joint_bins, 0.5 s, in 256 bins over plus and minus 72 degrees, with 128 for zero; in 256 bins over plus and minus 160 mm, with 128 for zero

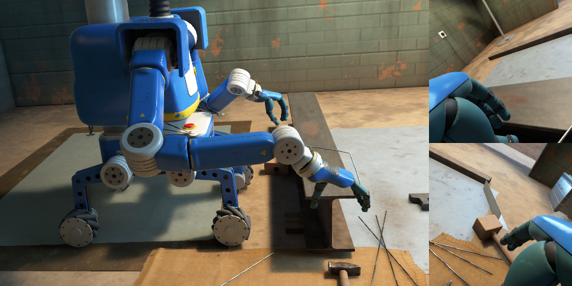R joints -2 59 0 99 62 -49 19, 535 -435 248, 9 27 -96, 99 -14 5, 96, tips 15 -12 123, 21 104 125, 4 106 125. L joints 1 24 -40 139 -32 -108 79, 414 170 283, 29 0 -96, -69 -69 -21, 21, tips 15 -29 124, 21 -65 125, 4 -65 126. Torso joints 19. Base. Camera 379 -1467 784, -12 94 -33, 99 10 -8

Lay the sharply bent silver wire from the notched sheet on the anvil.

128 128 128 128 128 128 128 255 128 128 128 128 128 128 128 128 128 132 120 121 111 127 119 155 59 128 128 128 128 128 128 128 128 128 128 128 128 128
